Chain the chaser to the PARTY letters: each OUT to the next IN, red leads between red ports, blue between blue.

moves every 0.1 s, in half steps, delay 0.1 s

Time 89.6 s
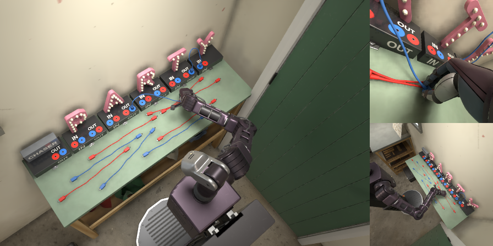C565 R538853442504600508487493599009t513527604i521546606m505550605r491534555l482533550e599808382

Rt502521492i498492496m499491496
Rt502519493i498491496l501500498
Rt501515494r500500498l501500498
Rt502514494r500500498
Rr500500498l500500498
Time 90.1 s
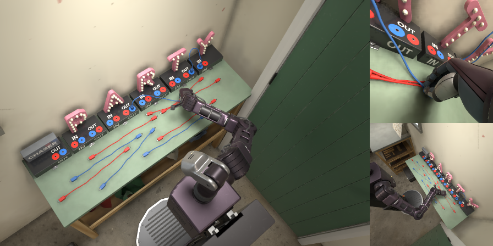C565 R538853442504600508487493599000t513534602i520542603m504551606r492534552l483533547e599808382

hold
R499496497t501512495r500500498l500500498
R496482494501502503500
R490464491504506508500
R479454480509512518500r500501498l500501499
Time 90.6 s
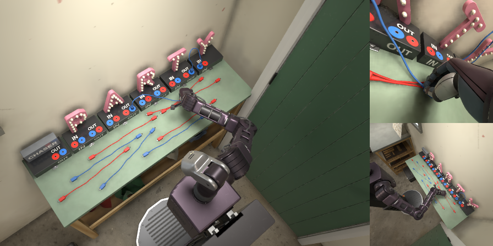C565 R537850442502600509489492599000t513535602i520542603m504551606r492534549l482533544e600808382

R468456470515518526500
R462464462517520531500
R460474462519520532500
R458482461521520532500
R456488460524520531500e480542460
